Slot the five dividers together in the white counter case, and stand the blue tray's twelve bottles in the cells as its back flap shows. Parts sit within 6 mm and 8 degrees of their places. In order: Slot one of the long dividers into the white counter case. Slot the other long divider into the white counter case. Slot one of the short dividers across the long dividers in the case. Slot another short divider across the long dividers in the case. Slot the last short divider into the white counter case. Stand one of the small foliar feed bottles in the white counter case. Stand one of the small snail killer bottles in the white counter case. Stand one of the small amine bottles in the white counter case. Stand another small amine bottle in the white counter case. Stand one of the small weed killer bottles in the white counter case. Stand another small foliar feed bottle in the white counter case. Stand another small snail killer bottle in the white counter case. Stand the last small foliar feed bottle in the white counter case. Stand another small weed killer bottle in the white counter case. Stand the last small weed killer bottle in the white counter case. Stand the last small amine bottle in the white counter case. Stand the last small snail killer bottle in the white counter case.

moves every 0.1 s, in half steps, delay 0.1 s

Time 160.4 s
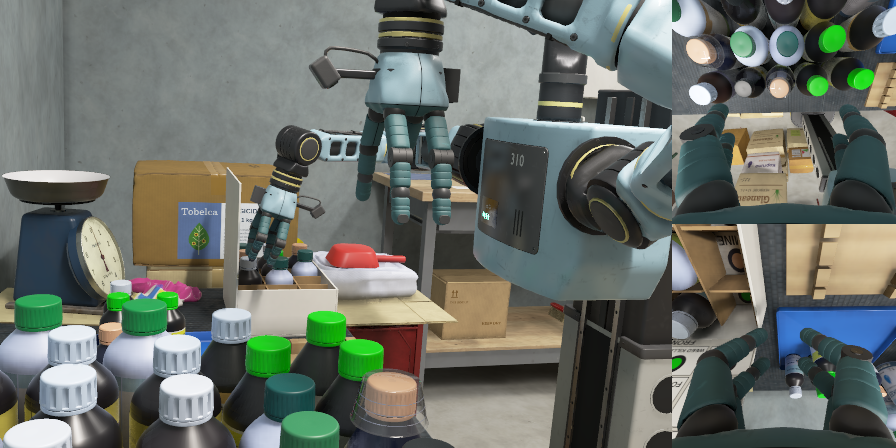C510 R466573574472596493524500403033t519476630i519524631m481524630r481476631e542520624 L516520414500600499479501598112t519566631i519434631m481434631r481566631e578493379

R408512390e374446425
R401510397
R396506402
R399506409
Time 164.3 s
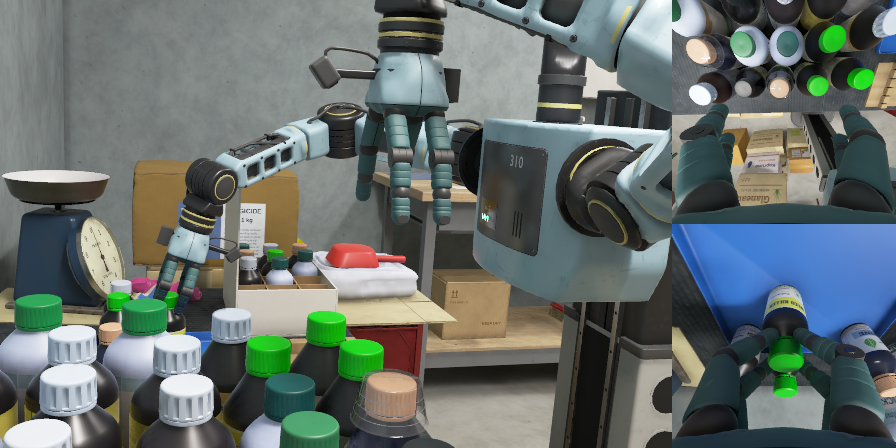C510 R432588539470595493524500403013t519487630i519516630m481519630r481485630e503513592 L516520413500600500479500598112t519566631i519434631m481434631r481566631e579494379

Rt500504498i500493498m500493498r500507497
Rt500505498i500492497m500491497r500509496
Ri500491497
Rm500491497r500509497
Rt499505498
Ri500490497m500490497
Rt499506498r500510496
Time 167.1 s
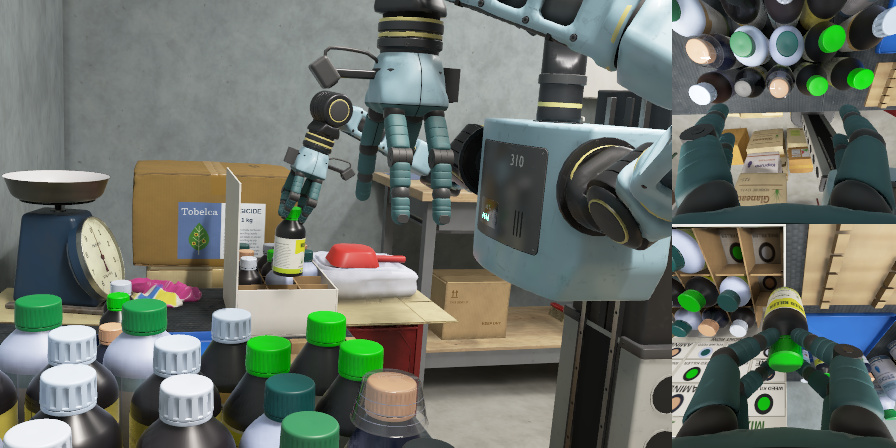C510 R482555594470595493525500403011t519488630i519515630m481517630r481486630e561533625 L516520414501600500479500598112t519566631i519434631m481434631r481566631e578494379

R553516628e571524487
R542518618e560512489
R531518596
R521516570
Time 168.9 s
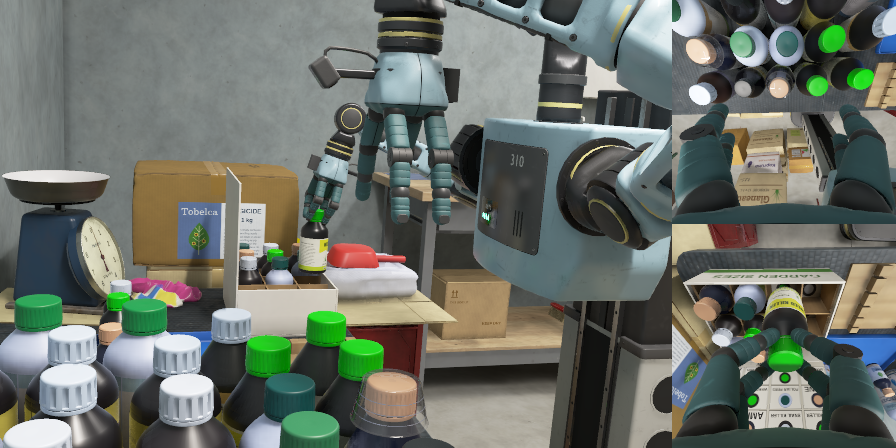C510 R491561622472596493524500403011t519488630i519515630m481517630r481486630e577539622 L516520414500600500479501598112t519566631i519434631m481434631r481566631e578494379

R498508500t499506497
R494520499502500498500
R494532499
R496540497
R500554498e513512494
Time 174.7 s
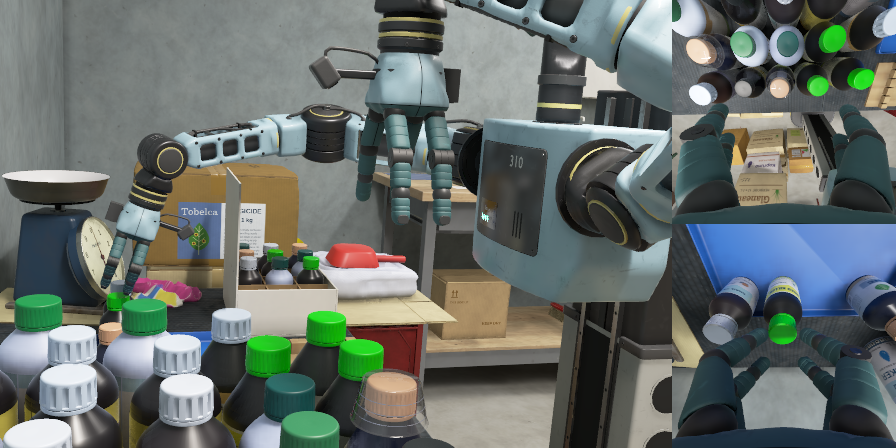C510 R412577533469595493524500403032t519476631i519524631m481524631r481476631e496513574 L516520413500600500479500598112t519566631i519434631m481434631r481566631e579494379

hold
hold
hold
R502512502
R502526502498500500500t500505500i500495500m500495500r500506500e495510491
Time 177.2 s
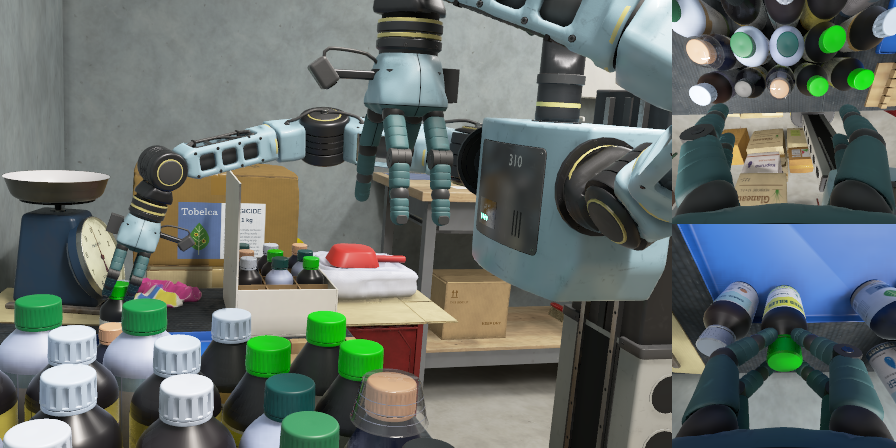C510 R413581534470595492524500403013t519486630i519515630m481515630r481487631e496514575 L516520413501600500479500598112t519566631i519434631m481434631r481566631e579494379

R573422536t500508497r500514494e536450579
R593430549e551456597
R608440558m500486494e563464603
R616448563500498498500e572480605
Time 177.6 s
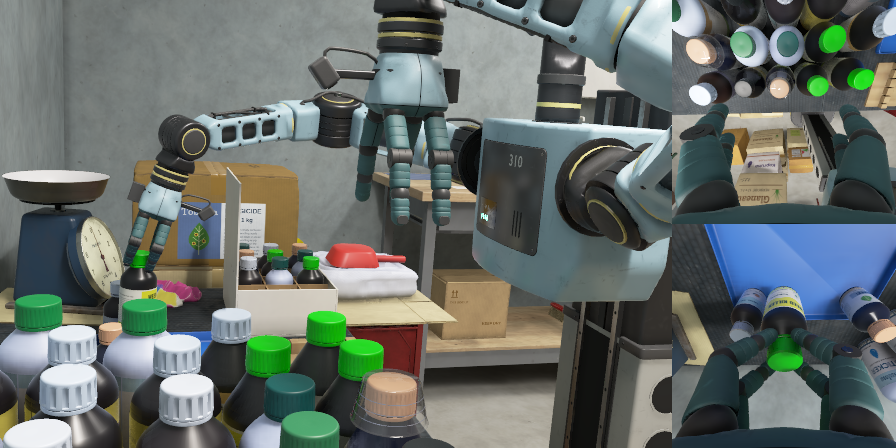C510 R422568538469595492524500403012t519486630i519515630m481514630r481487630e501506587 L516520413501600500479500598112t519566631i519434631m481434631r481566631e579494379

R619456565e579494602
R621462570e584510596
R620468574e591522591
R617474577501500496500e594536584
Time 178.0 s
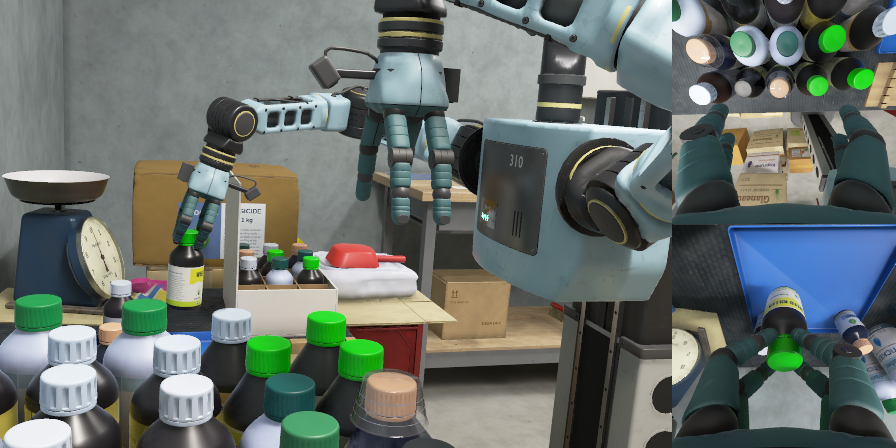C510 R440560549469595492525500403012t519486630i519515630m481514630r481487630e514504605 L516520413501600500479500598112t519566631i519434631m481434631r481566631e579494379

R612482583e599548576
R607488590
R596494598
R582502610
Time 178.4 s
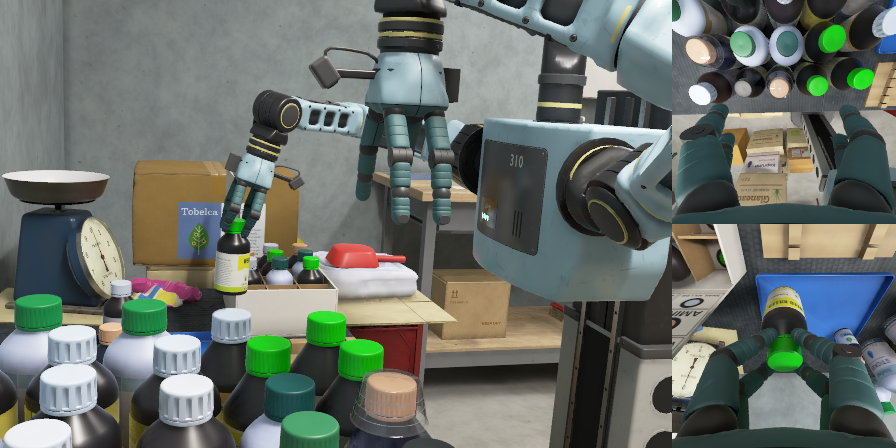C510 R459557562470595492525500403012t519486630i519515630m481514630r481487630e531511619 L516520413501600500479500598112t519566631i519434631m481434631r481566631e579494379

R556508616
R525510621
R496512615
R475512603
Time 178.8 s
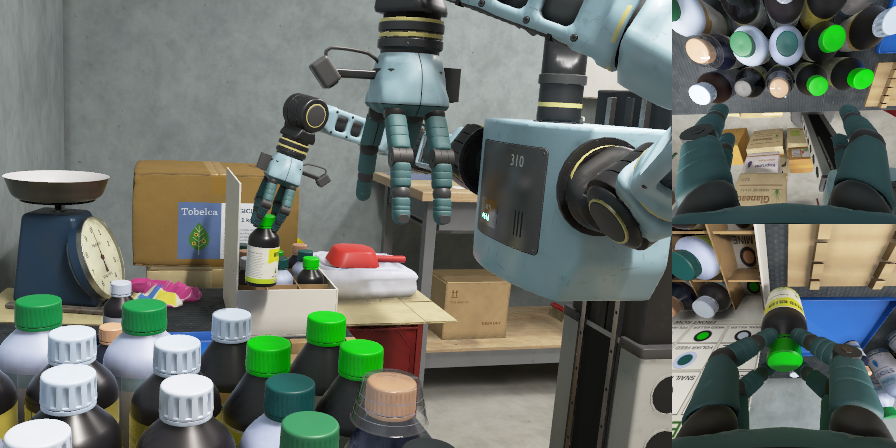C510 R469558581470595492525499403012t519486630i519515630m481514630r481487630e548523625 L516520414500600500479500598112t519566631i519434631m481434631r481566631e578494379

R469512582
R473508558
R483506534
R491502517
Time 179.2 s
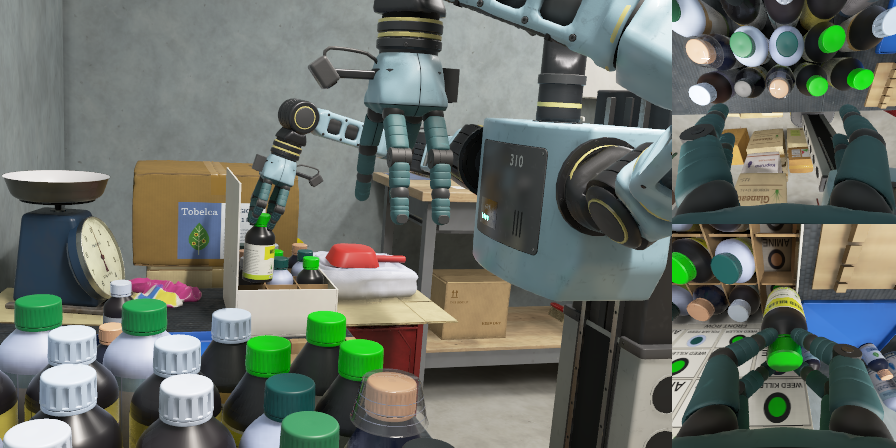C510 R464560595471595492525499403012t519486630i519515630m481514630r481487630e550525625 L516520414501600500479500598112t519566631i519434631m481434631r481566631e578494379

hold
hold
hold
hold
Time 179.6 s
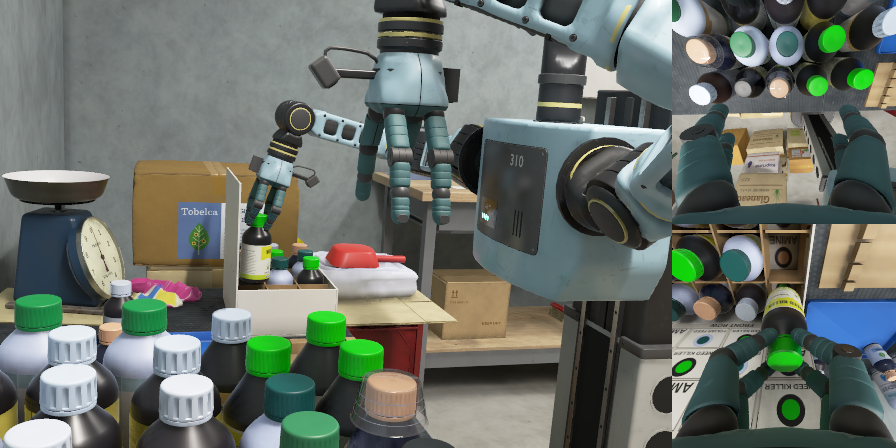C510 R463561598471595492525500403012t519486630i519515630m481514630r481487630e550524625 L516520414500600500479500598112t519566631i519434631m481434631r481566631e578494379

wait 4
R503496496
R503496494
hold
hold
hold
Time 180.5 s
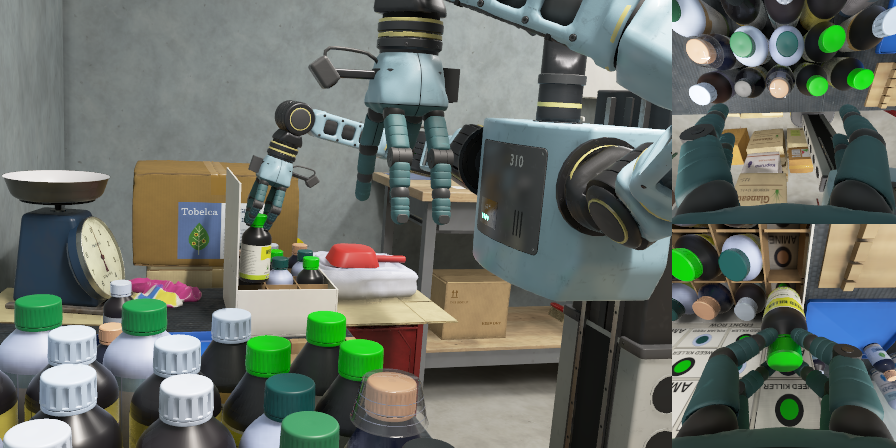C510 R463561597471595492525500403012t519486630i519515630m481514630r481487630e550524625 L516520414500600500479501598112t519566631i519434631m481434631r481566631e578494379

hold
R496508499500500498500
R490518498501500496500
R490532496
R496540497
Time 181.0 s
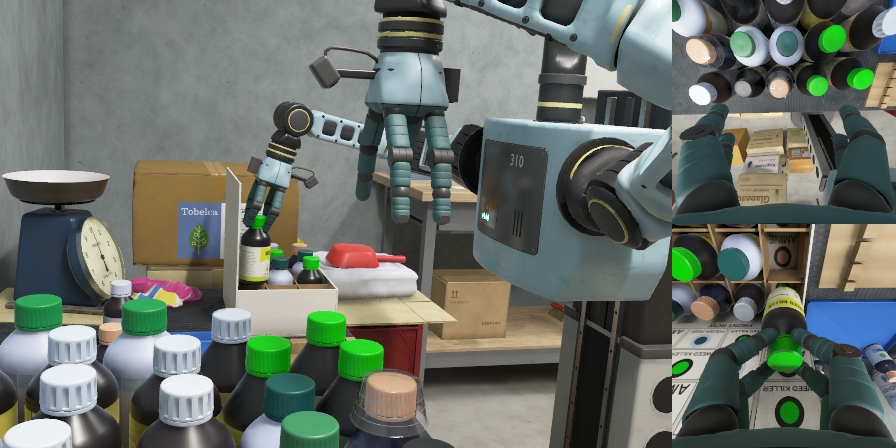C510 R462562597472596492525500403012t519486630i519515630m481514630r481487630e549524625 L516520414500600500479501598112t519566631i519434631m481434631r481566631e578494379

R502554498e502510498
R504568499e504516499
R504580499e504512501
R502584498e500502500
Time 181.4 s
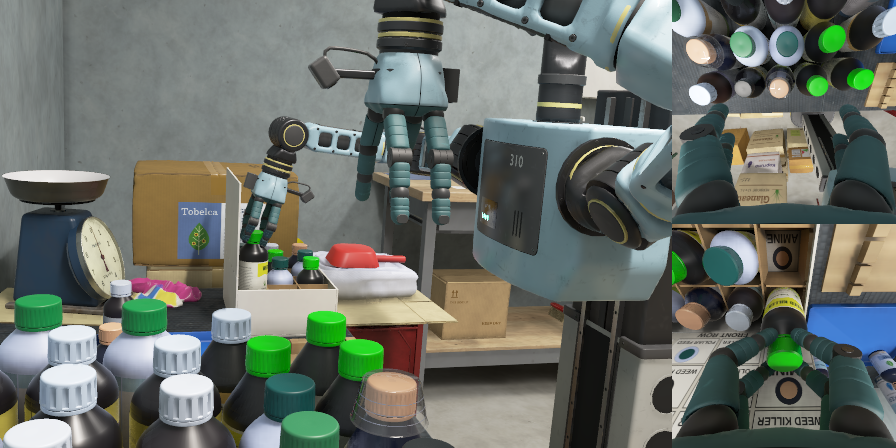C510 R461571597473596493525500403012t519486630i519515630m481514630r481487630e549524625 L516520414500600500479500598112t519566631i519434631m481434631r481566631e578494379

R502576500
R504560501
R504538499
R504522499t499506498i501489495m501490496r501510496
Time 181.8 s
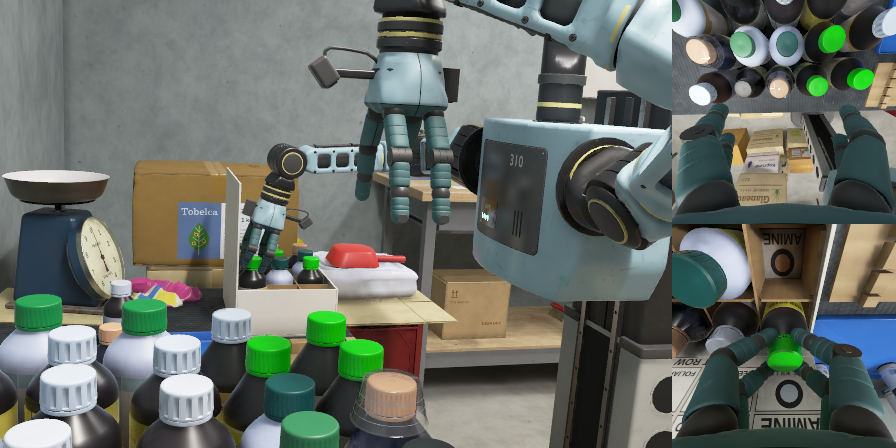C510 R461584597473596493525500403012t519486630i519515630m481514630r481487630e549525625 L516520414500600500479501598112t519566631i519434631m481434631r481566631e578494379

R502510498t500502500i500496499m500497499r500503499
Rt500499500i500501500m500501500r500499500
Rt500497500i500504500m500503500r500497500
Rt500495500i500505500m500505500r500495500
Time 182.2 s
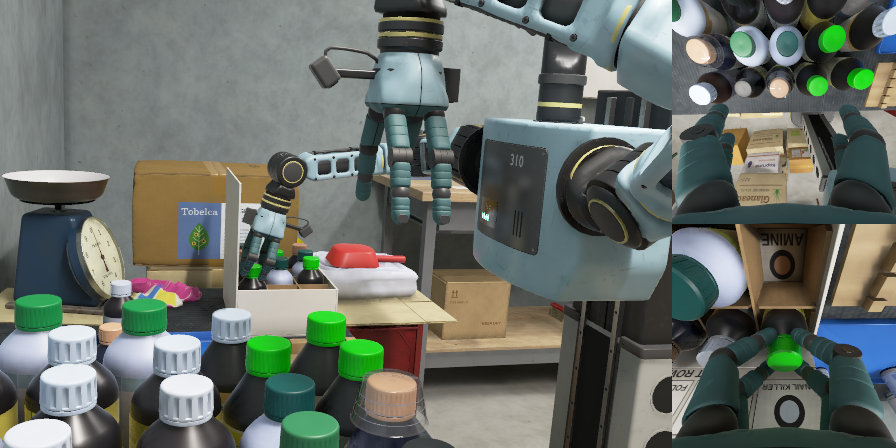C510 R461587597473596493525500403014t519486630i519515630m481515630r481486631e548525625 L516520414500600500479500598112t519566631i519434631m481434631r481566631e578494379

Rt500491500i500509500m500508500r500490500
Rm500508500r500490500
Ri500504500m500504500r500494500
Rr500498500
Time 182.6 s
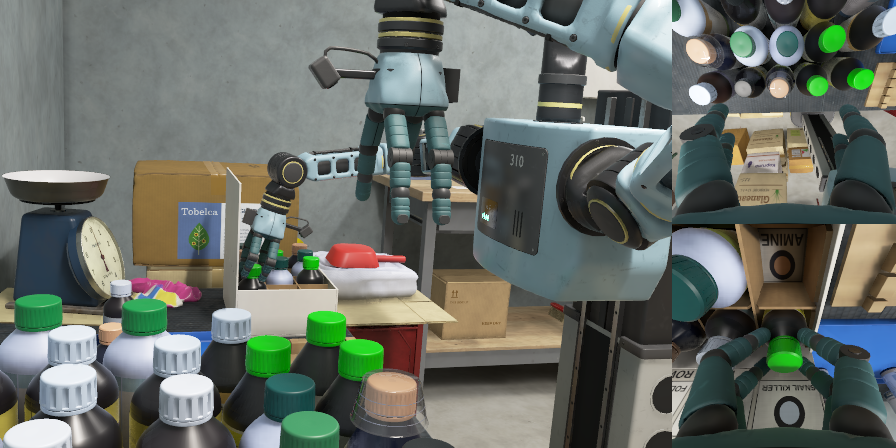C510 R461587597473596493525500403030t519477630i519523631m481522631r481478631e548525625 L516520414500600500479500598112t519566631i519434631m481434631r481566631e578494379

R502488500
R502470500t499500501
R505454495
R510448487
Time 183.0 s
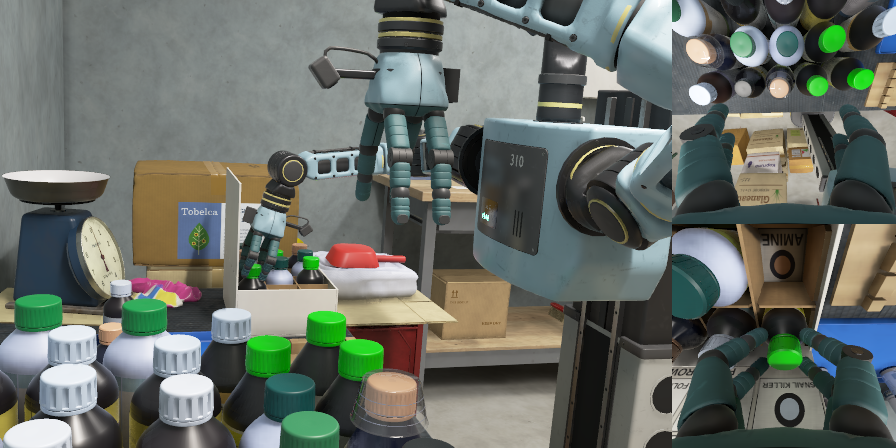C510 R461586597473596493525500403032t519476631i519524631m481524631r481475631e549525625 L516520414500600500479500598112t519566631i519434631m481434631r481566631e578494379

R519450467i500500501
R532452440
R535460408
R531472383
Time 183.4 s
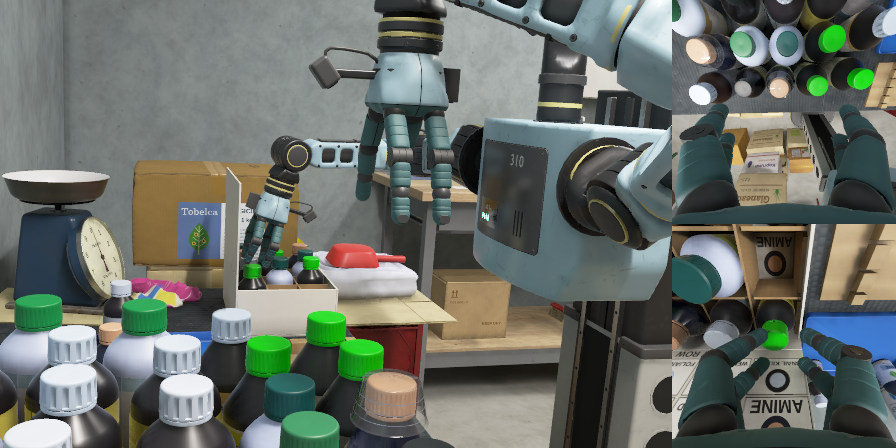C510 R464578592473596493525500403033t518476631i519524631m481524631r481475631e550525625 L516520414500600500479501598112t519566631i519434631m481434631r481566631e578494379

R515484369
R494496361498500500500
R473502362498500502500
R457506364e381440445
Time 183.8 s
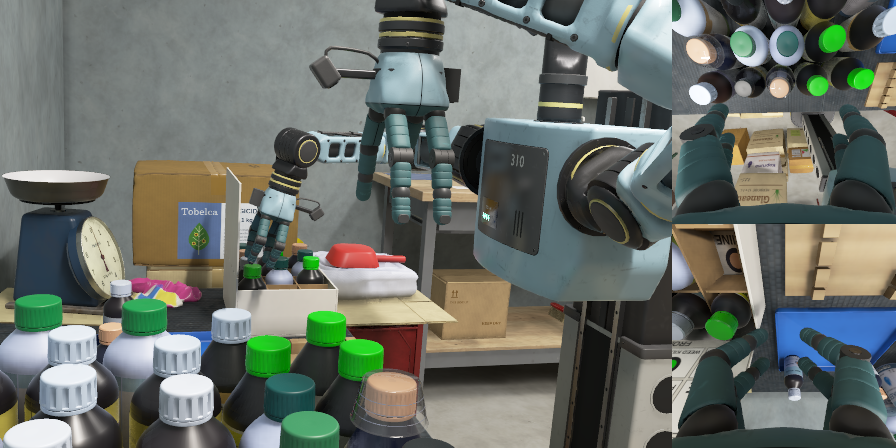C510 R466574573472596493525500403032t518476631i519524631m481524631r481475631e542520623 L516520413500600500479501598112t519566631i519434631m481434631r481566631e578494379

R446506366
R440504369
R435504372
R431502372
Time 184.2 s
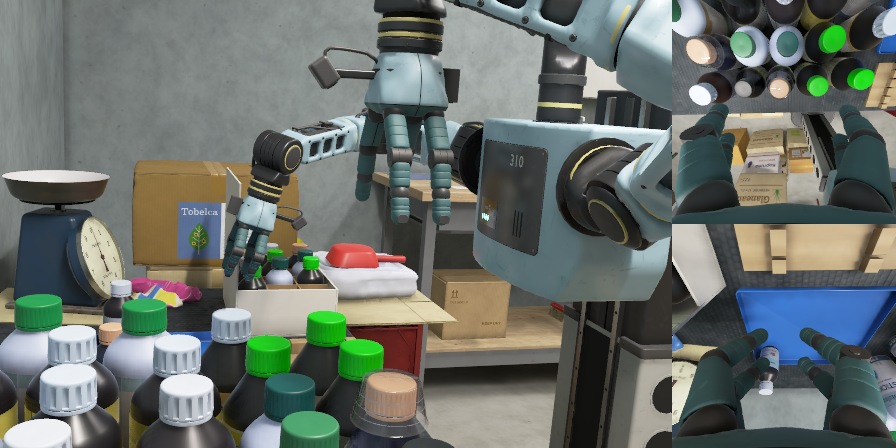C510 R458575551472596493524500403032t518476631i519524631m481524631r481475631e522511613 L516520413500600499479501598112t519566631i519434631m481434631r481566631e578494379

R429502373497500504500
R427502375e416484379
R424502377
R422502376
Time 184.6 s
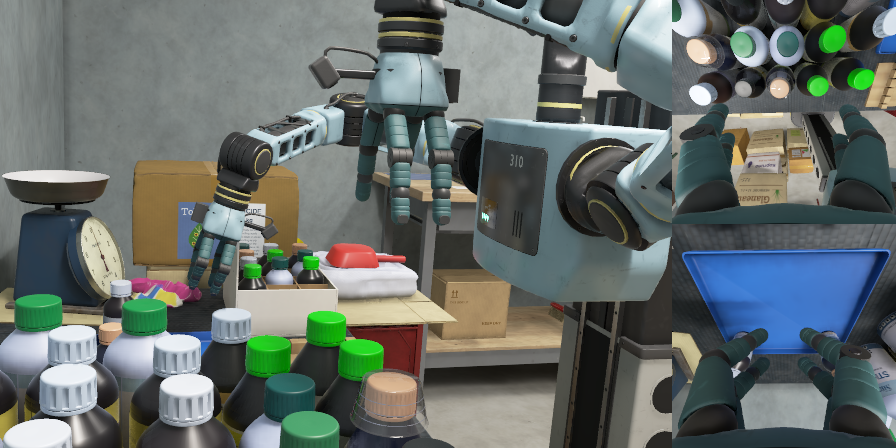C510 R447576530472596493524500403032t518476631i519524631m481524631r481475631e506507595 L516520413500600500479501598112t519566631i519434631m481434631r481566631e579494379

R422500378
R422502378
R427502387
R433502398
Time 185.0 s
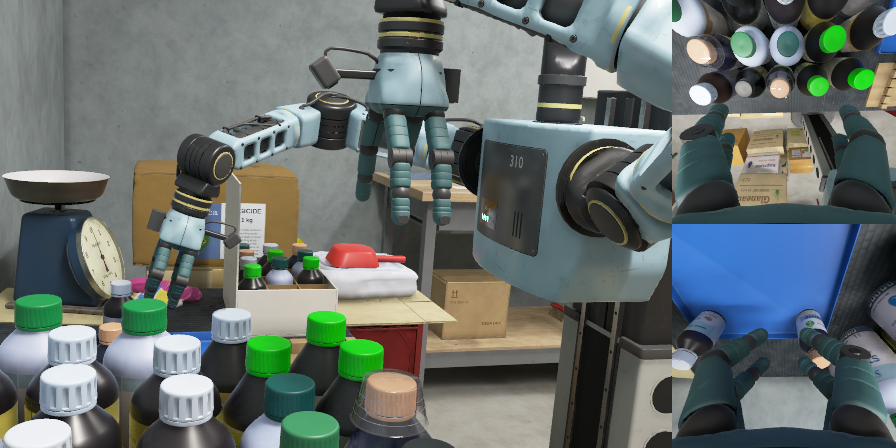C510 R434576511472596493524500403032t518476631i519524631m481524631r481475631e496508574 L516520413500600500479501598112t519566631i519434631m481434631r481566631e579494379

R446502419
R461504441499500504500
R475504464
hold
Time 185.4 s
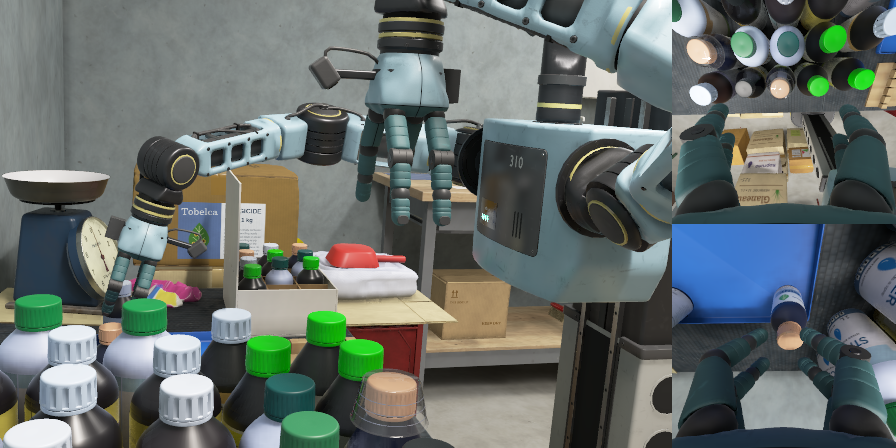C510 R424577496472596493524500403032t518476631i519524631m481524631r481475631e494513554 L516520413500600500479500598112t519566631i519434631m481434631r481566631e579494379

hold
hold
hold
hold
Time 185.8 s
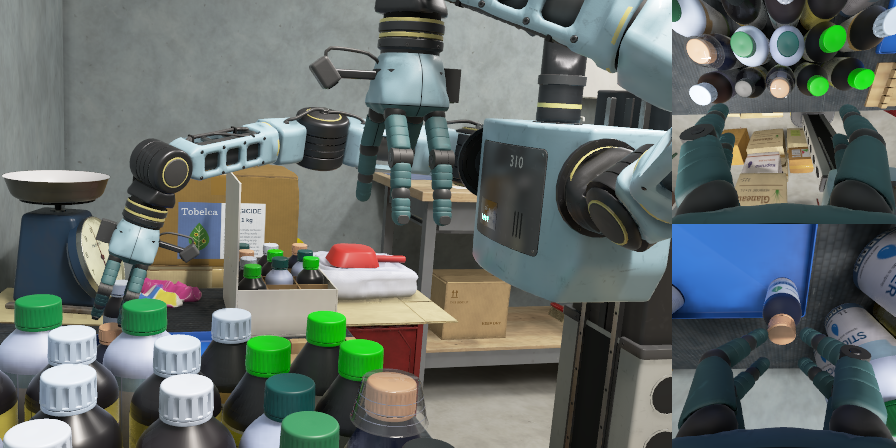C510 R422577493470595493524500403032t518476631i519524631m481524631r481475631e494515550 L516520413500600500479500598112t519566631i519434631m481434631r481566631e579494379

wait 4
R503498507
hold
hold
hold
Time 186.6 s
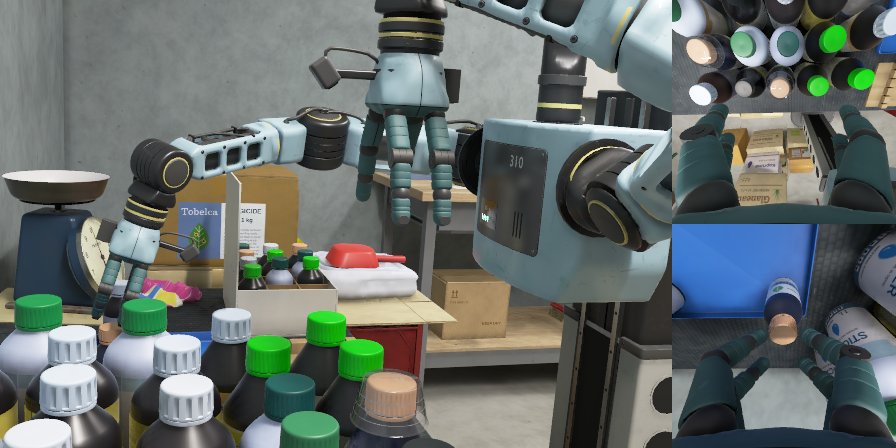C510 R422577494470595493524500403032t518476631i519524631m481524631r481475631e494515551 L516520413500600500479500598112t519566631i519434631m481434631r481566631e579494379

R502500502
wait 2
R504512503
R504526503t500506500i500494500m500496501r500504501e501508494
R503542505
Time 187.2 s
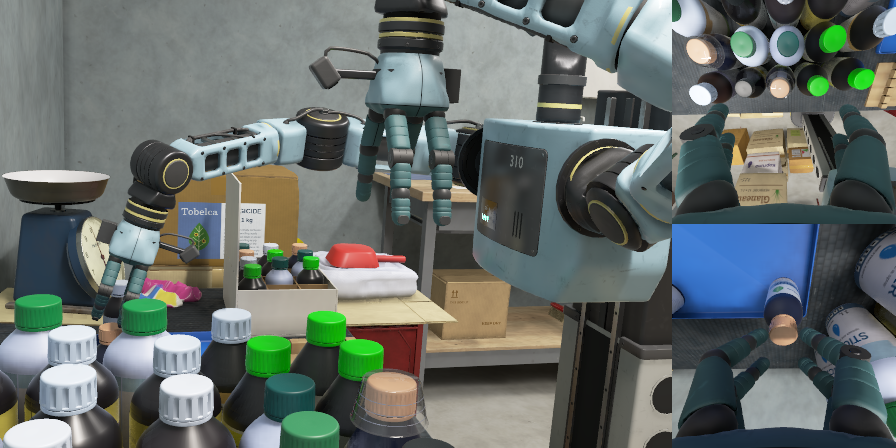C510 R422578494470595493524500403032t518476631i519524631m481524631r481475631e494515551 L516520413500600500479500598112t519566631i519434631m481434631r481566631e579494379

R502548502t500506499i500494499m500496500r500505500
R502544502t500506500i500494500m500495500r500506500
R502532502t500501500i500494500m500495500r500506500
R502518502t500499500i500495500m500495500r500506500
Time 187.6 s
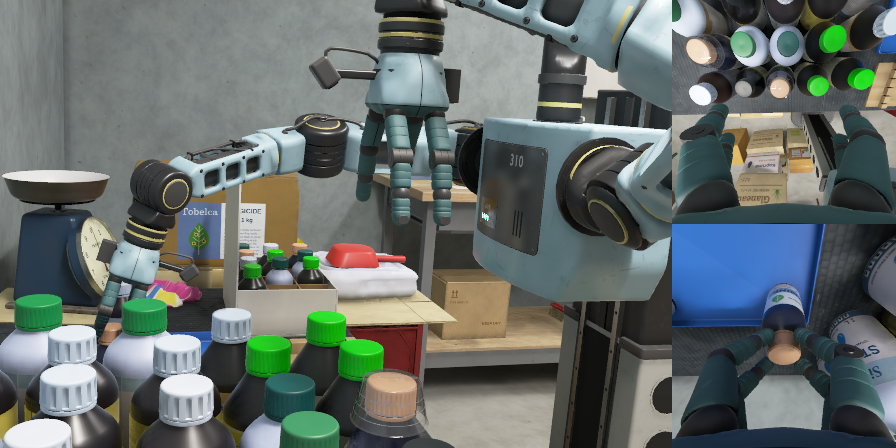C510 R422586494470595493524500403017t518484631i519517631m481519631r481481631e494518550 L516520413500600500479500598112t519566631i519434631m481434631r481566631e579494379

Rt500503499i500497499m500497499r500503499
R504502503t500507498i500493497m500492497r500508497
R504500503t500509497i500489495m500489495r500512495
Rm500490496
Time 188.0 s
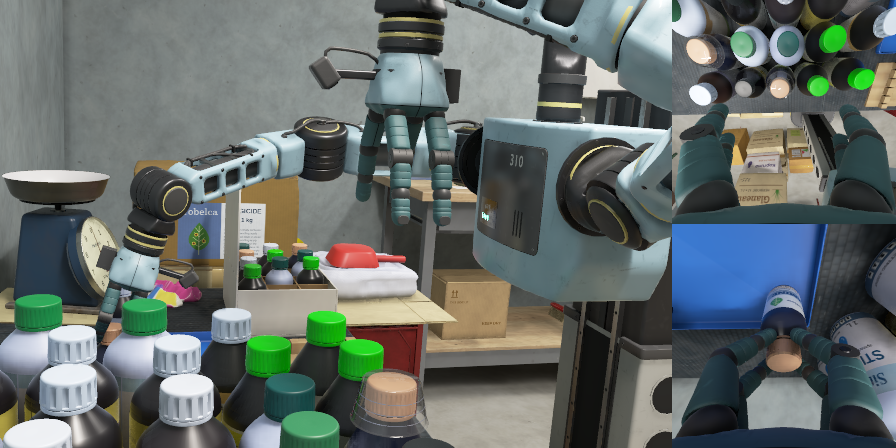C510 R422587494470595493524500403013t518485631i519514631m481516631r481484631e494519549 L516520413500600500479500598112t519566631i519434631m481434631r481566631e579494379

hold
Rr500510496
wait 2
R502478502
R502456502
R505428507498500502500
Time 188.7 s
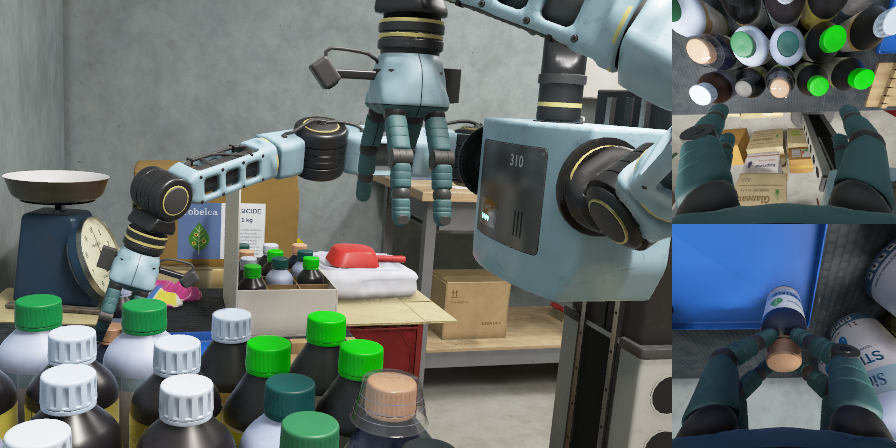C510 R423587494471595493524500403012t519486630i519514631m481515630r481485631e494519549 L516520413500600500479500598112t519566631i519434631m481434631r481566631e579494379

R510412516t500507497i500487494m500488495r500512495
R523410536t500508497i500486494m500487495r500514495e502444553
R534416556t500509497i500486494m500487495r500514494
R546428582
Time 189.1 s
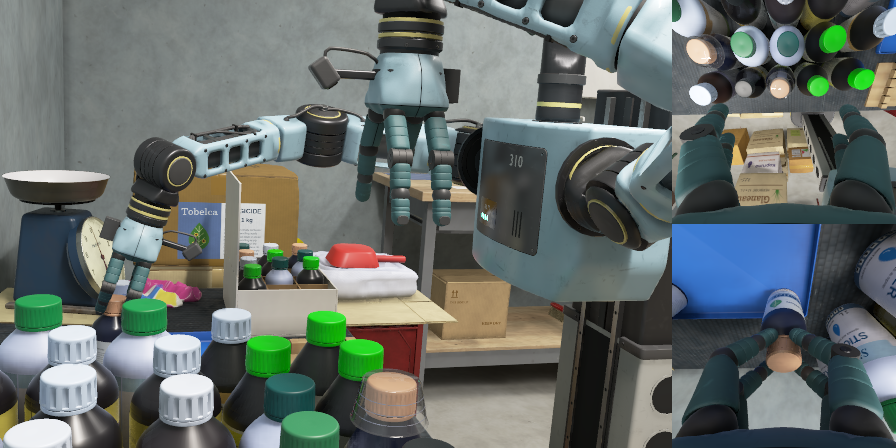C510 R423575496470595492524499403010t519487630i519513630m481514630r481486630e494512555 L516520413500600500479500598112t519566631i519434631m481434631r481566631e579494379

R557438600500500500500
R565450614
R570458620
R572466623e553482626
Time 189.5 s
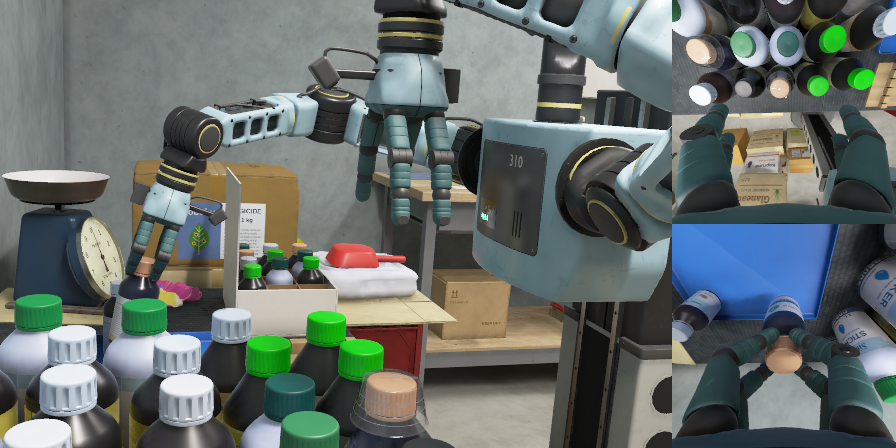C510 R431564510469595492525500403009t520488630i519513630m481513630r481487630e497504574 L516520413501600500479500598112t519566631i519434631m481434631r481566631e579494379

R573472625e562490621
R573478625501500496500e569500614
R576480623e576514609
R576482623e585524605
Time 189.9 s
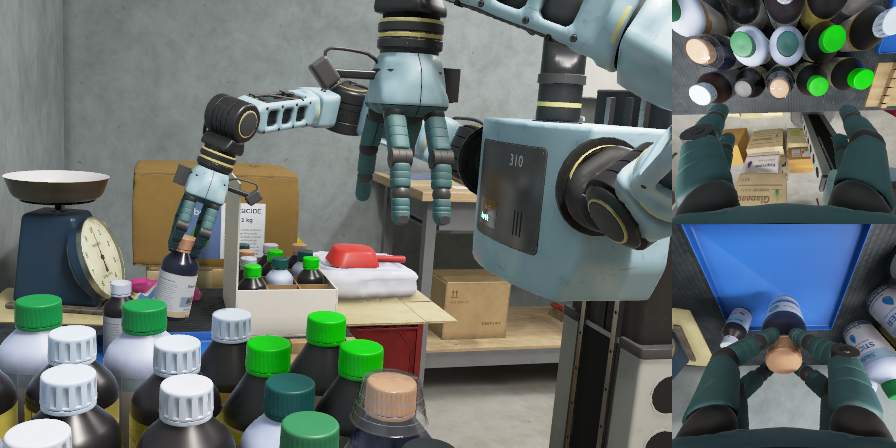C510 R442560530469595492525500403009t520488630i519513630m481513630r481487630e507502595 L516520413501600500479500598112t519566631i519434631m481434631r481566631e579494379

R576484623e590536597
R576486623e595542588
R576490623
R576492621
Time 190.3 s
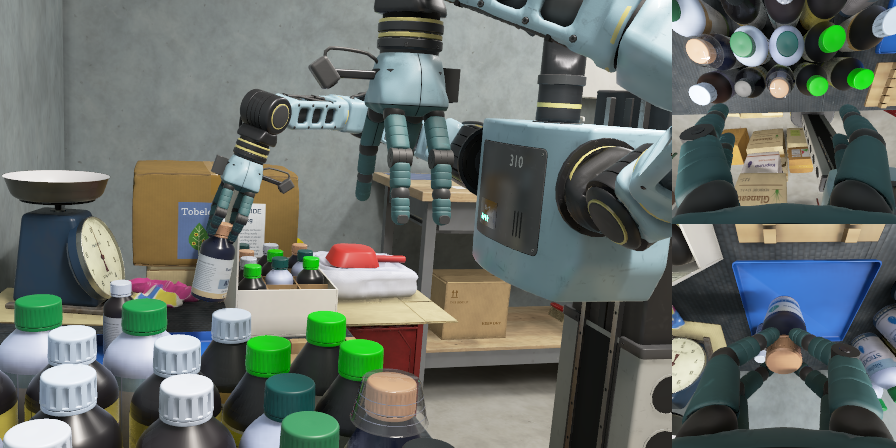C510 R454557550470595492525499403009t520488630i519513630m481513630r481487630e522507612 L516520413501600500479500598112t519566631i519434631m481434631r481566631e579494379

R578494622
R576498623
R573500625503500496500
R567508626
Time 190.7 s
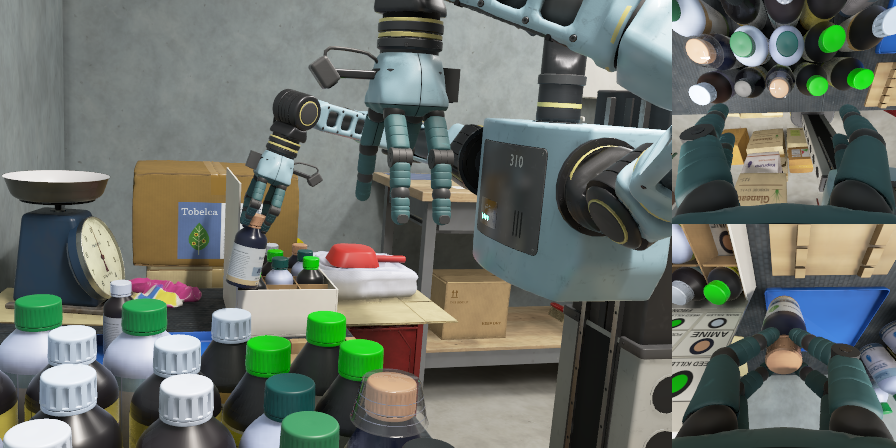C510 R466556570470595491525499403009t520488630i519513630m481513630r481487630e541518623 L516520414501600500479500598112t519566631i519434631m481434631r481566631e579494379

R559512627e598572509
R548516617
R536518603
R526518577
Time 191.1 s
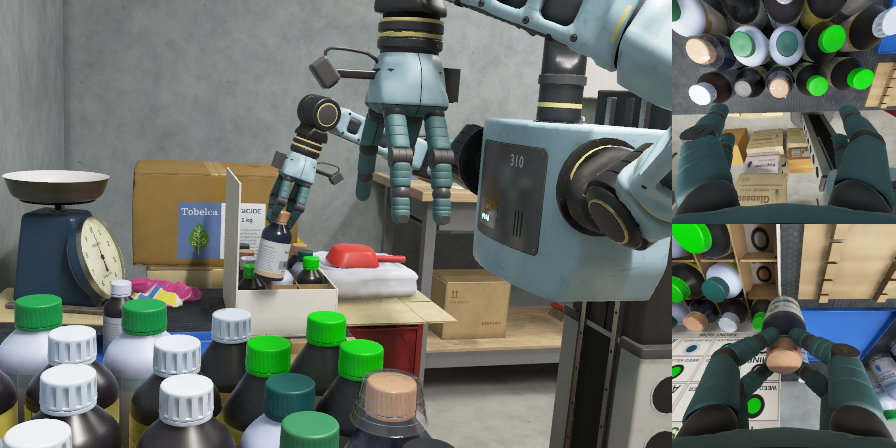C510 R476558590471595492525499403009t520488630i519513630m481513630r481487630e557530626 L516520414500600500479500598112t519566631i519434631m481434631r481566631e578494379

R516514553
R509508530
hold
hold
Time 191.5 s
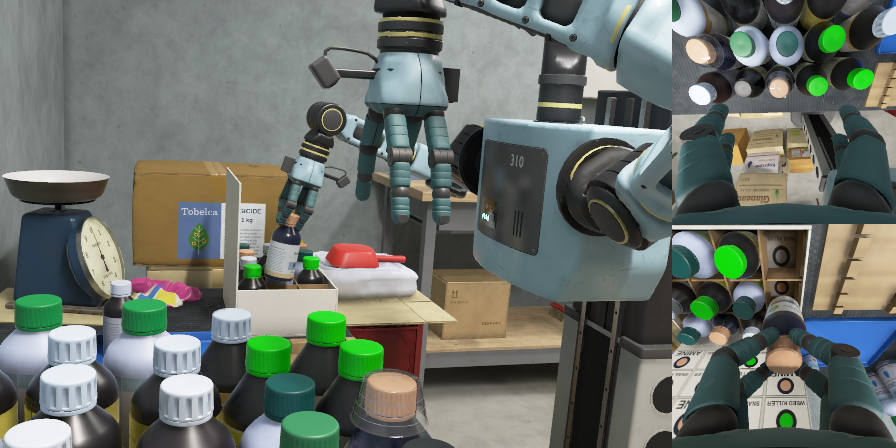C510 R479561601472596492525499403009t520488630i519513630m481513630r481487630e564534625 L516520414500600500479500598112t519566631i519434631m481434631r481566631e578494379

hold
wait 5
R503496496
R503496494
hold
